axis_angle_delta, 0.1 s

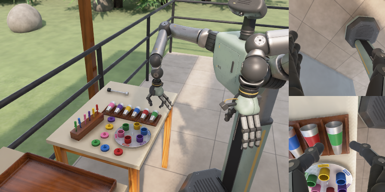R 412 -283 104, 0 0 -100, -80 60 0, 45, tips 0 -33 145, 23 102 129, 0 30 146, -23 102 129. L 336 447 437, 0 0 -100, 0 -100 0, 126, tips 0 76 145, 23 -74 147, 0 -74 147, -23 -74 147. Base. Camera 834 1042 974, -22 -84 -50, -97 24 1

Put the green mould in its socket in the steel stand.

right position: -0.2 -1.1 -1.5; rotation: 0.00 0.02 1.00 1.9; gripper: 4.6; thumb: 0.0 0.0 0.0; index: 0.0 0.0 0.0; middle: 0.0 0.1 0.0; ring: 0.0 0.0 0.0
left position: 0.0 0.0 0.0
base: 0.0 0.0 0.0
